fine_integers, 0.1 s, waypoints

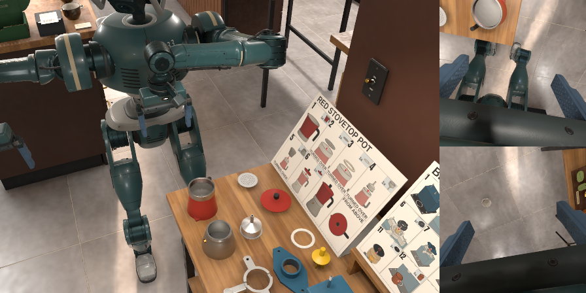R 337 -428 293, 2 13 -99, 10 99 14, 110. L 352 -18 326, 0 0 -100, 0 -100 0, 110. Base. Camera 1219 -190 1035, -70 26 -67, 35 94 0
33692,-42847,29282,1592,31134,2108,11000,35174,-1792,32600,31413,8,5,11000,0,0,0

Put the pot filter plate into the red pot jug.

37351,-37827,26084,4933,30421,6496,11000,35202,-1806,32587,31415,6,-1,11000,-76,54,-2
